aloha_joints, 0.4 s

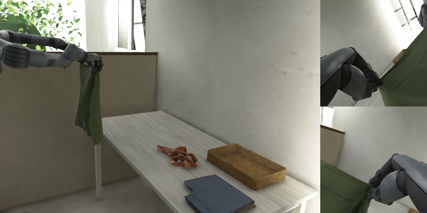R joints 36 78 -47 123 24 -28 79, 613 -149 1340, 37 42 -83, 87 16 47, 0, tips 15 38 124, 24 51 125, 6 52 125, -13 47 121. L joints 41 87 -43 117 100 -21 -1, 612 204 1345, 29 -41 -87, -72 50 -47, 0, tips 11 -41 121, 23 -47 124, 6 -50 125, -13 -48 121. Torso joints 936. Base. Camera 152 -1690 1548, 49 83 -27, 86 -50 4
[0.724, 1.525, -0.744, 2.041, 1.748, -0.359, -0.021, 0.00, 0.011, -0.041, 0.121, 0.023, -0.047, 0.124, 0.006, -0.050, 0.125, -0.013, -0.048, 0.121, 0.633, 1.363, -0.826, 2.145, 0.422, -0.483, 1.372, 0.00, 0.015, 0.038, 0.124, 0.024, 0.051, 0.125, 0.006, 0.052, 0.125, -0.013, 0.047, 0.121, 0.936, 0.000, 0.000, 0.000]

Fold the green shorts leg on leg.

[0.721, 1.535, -0.742, 2.050, 1.749, -0.354, -0.017, 0.00, 0.022, -0.073, 0.104, 0.022, -0.026, 0.112, 0.006, -0.037, 0.118, -0.012, -0.048, 0.121, 0.627, 1.370, -0.821, 2.154, 0.419, -0.483, 1.377, 0.00, 0.023, 0.078, 0.103, 0.022, 0.025, 0.112, 0.006, 0.040, 0.118, -0.012, 0.047, 0.121, 0.936, -0.002, 0.000, 0.000]
